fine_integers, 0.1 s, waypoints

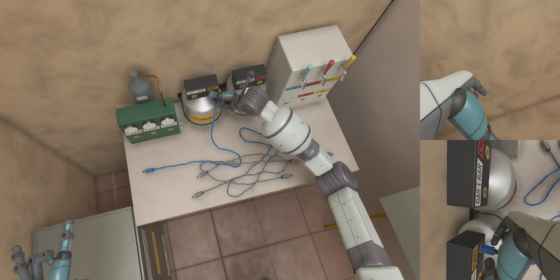R 969 -182 218, 73 60 -33, -7 -41 -91, 17, tips 24 32 133, 25 85 136, 9 54 93. L 653 438 566, 99 -11 -6, -9 -97 24, 85, tips 22 14 152, 21 -129 153, 8 -55 94. Base. Camera 451 107 1243, 32 -17 -93, -48 -88 0
96924,-18192,21840,-18902,5941,-7731,1688,2435,3207,13311,2532,8473,13562,855,5397,9308,65339,43790,56582,21246,1414,19701,8545,2151,1383,15184,2137,-12933,15252,821,-5470,9355,0,0,0

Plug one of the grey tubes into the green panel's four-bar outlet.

93317,-18885,23082,-18954,5955,-7646,1701,2442,3196,13311,2517,8500,13572,858,5403,9244,66543,41918,53272,21246,1413,19701,6916,2163,378,15308,2140,-11216,15405,836,-5465,9380,-10,-64,-6
